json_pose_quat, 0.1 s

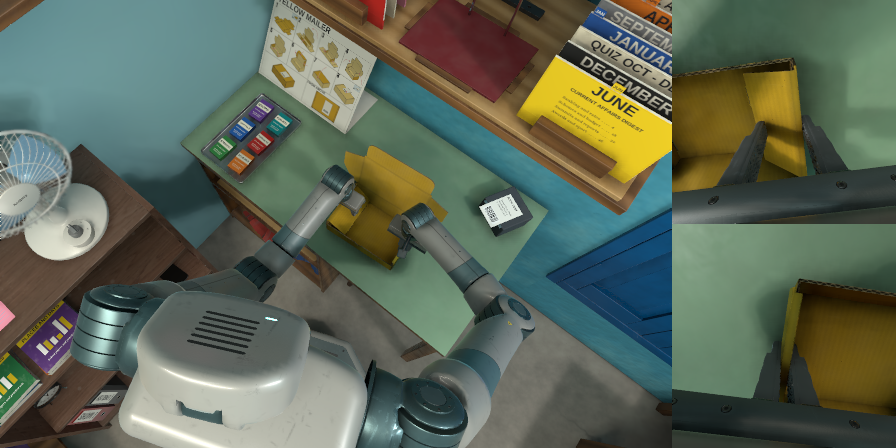R 552 -195 22, 0 0 -100, 30 95 0, 9. L 617 15 61, 16 -8 -98, 30 95 -3, 49. Base. Camera 90 -107 1369, 33 10 -94, 30 -96 0
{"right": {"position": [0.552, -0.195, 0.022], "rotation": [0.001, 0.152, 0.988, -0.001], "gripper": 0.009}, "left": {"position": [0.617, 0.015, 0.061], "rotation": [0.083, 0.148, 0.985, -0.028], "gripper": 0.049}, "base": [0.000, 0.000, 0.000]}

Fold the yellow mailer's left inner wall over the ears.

{"right": {"position": [0.552, -0.194, 0.021], "rotation": [0.000, 0.152, 0.988, -0.001], "gripper": 0.006}, "left": {"position": [0.618, 0.016, 0.051], "rotation": [0.084, 0.149, 0.985, -0.017], "gripper": 0.042}}
